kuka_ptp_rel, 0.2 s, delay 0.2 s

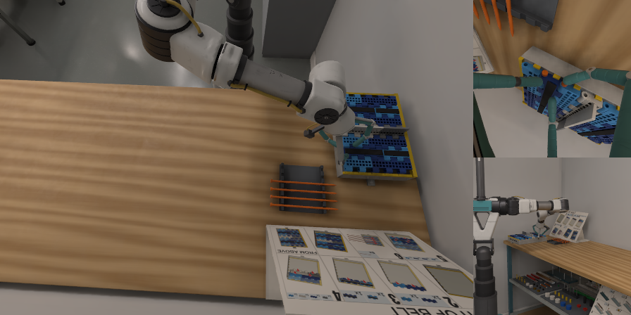R joints 93 71 -104 89 -101 42 94, 671 -411 41, 58 5 -82, -29 95 -15, 38, tips 0 -24 167, 24 13 168, -21 13 168. Torso joints 346. Base. Camera 511 -807 682, -19 28 -94, 84 54 0

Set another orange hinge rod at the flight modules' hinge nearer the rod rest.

PTP_REL {A1 1.10, A2 1.68, A3 0.85, A4 0.99, A5 1.00, A6 2.35, A7 -1.91}
GRIP(25.3)
SET_thumb({thumb_x 0.0, thumb_y 2.8, thumb_z 0.2})
SET_index({index_x -1.4, index_y -0.4, index_z 0.7})
SET_middle({middle_x 2.8, middle_y -1.5, middle_z 0.2})
